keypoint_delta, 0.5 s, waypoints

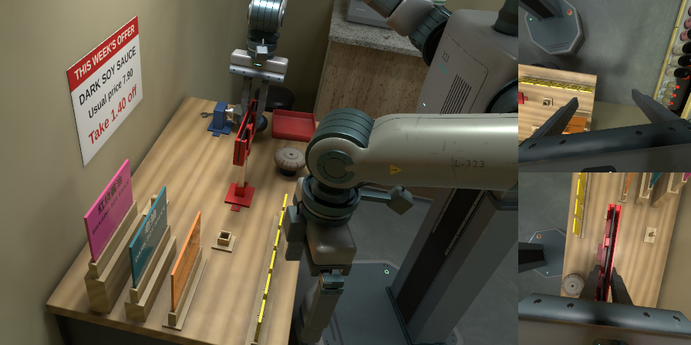R 45 577 925, -3 99 -14, -98 0 18, 24. L 123 520 383, 0 100 0, 11 0 -99, 128. Camera 804, 7 62 78, 99 -11 0

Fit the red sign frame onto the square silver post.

R500514500475500505523500496 L500500500500500500500500500
